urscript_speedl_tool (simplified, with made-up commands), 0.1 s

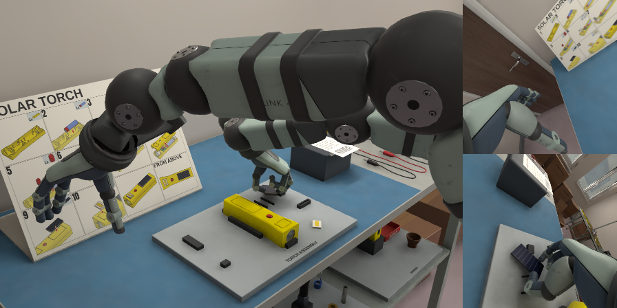R 108 572 1012, -5 100 -6, 100 5 7, 14, tips 14 20 91, 14 56 92, 5 37 57, -8 34 51. L -176 360 562, 0 100 0, 93 0 -38, 81, tips 13 10 103, 18 -89 104, 3 -89 105, -11 -90 102. Base. Camera 602, 1 43 90, 100 -3 0

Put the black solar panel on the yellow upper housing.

right: speedl(in_tool([-0.004, -0.003, -0.043, 0.00, 0.00, 0.00]), a=5)
right: rq_move(255)
right: set_thumb([0.000, 0.000, 0.000])
right: set_index([0.000, 0.000, 0.000])
right: set_middle([0.000, 0.000, -0.011])
right: set_ring([0.000, 0.000, -0.010])
left: speedl(in_tool([0.000, 0.000, 0.000, 0.00, 0.00, 0.00]), a=5)
left: rq_move(0)
left: set_thumb([0.000, 0.000, 0.000])
left: set_index([0.000, 0.000, 0.000])
left: set_middle([0.000, 0.000, 0.000])
left: set_ring([0.000, 0.000, 0.000])
set_base([0.000, 0.000, 0.00])
